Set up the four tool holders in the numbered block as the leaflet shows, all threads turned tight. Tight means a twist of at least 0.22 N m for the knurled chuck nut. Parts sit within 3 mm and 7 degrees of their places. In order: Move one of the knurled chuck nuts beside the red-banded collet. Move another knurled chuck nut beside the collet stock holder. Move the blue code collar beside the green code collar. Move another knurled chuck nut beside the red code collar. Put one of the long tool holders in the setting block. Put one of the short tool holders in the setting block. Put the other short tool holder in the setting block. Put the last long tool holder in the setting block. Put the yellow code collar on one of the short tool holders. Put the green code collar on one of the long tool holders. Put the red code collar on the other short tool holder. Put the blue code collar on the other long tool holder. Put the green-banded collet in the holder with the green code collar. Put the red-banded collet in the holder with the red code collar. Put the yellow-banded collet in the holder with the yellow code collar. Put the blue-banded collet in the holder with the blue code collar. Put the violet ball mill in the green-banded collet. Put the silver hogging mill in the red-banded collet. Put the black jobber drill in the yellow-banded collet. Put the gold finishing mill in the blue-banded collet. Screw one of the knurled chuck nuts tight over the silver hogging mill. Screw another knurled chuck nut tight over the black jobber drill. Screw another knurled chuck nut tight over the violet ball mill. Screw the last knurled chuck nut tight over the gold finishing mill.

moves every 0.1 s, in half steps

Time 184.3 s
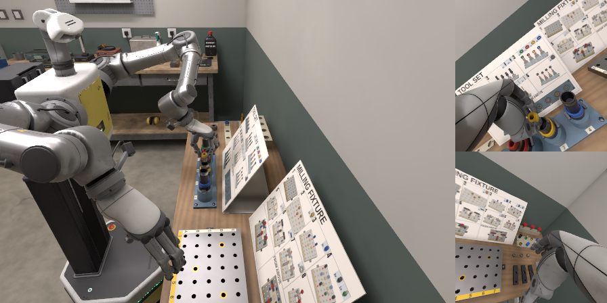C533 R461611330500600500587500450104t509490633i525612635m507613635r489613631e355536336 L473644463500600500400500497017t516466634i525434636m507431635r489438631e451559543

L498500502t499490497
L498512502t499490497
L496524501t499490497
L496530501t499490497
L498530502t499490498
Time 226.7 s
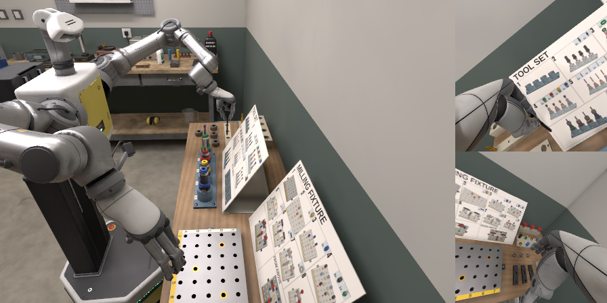C533 R461611329500600500587500450104t509490633i525612635m507613635r489613631e355536336 L494632520507600500400507496000t517460634i518441635m507451568r489453560e426553593

L461482400500508500500t501489497e541480440
L461480400498508500500t501489496e540480432
L461482400498506502500t501489496e539480432
L461482400500506502500t501489496
L461482400500506500500t501489496
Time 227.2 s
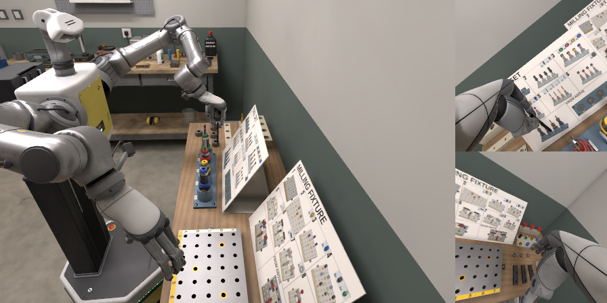C533 R461611329500600500587500450104t509490633i525612635m507613635r489613631e355536336 L484628493507600500400507502000t517459634i518441635m507451568r489453560e436547575

L461484400500508500500t501489496
L461486400498508500500t501489497
L461490402498506500500t501490497
L463494408500506500500t501489497
L472504430t501489496
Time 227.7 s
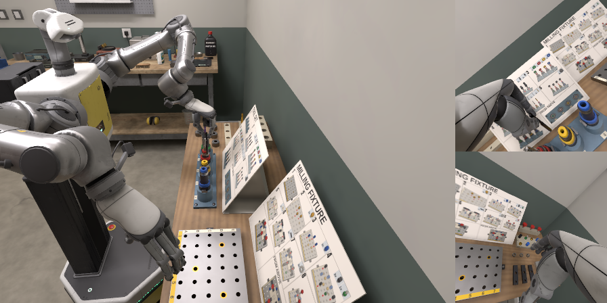C533 R461611329500600500587500450104t509490633i525612635m507613635r489613631e355536336 L475626467507600500401507508000t517460634i518441635m507451568r489453560e444545553

L481512456498502500500t501489496
L491510480498502500500t501489496
Lt501489497
Lt501489497
Lt501489497
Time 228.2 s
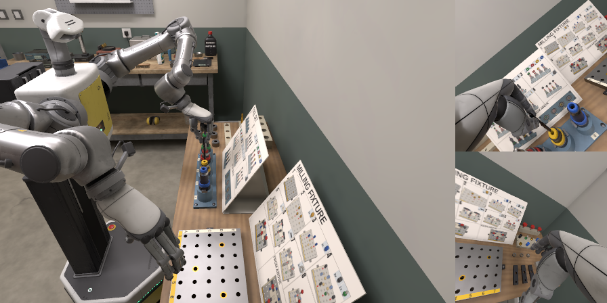C533 R461611330500600500587500450104t509490633i525612635m507613635r489613631e355536336 L473628463507600499401507509000t517460634i518441635m507451568r489453560e445546547

Lt501489496
L495504503t501489496
L495512505t501489496
L495516503t500489496
L496516501t500489496
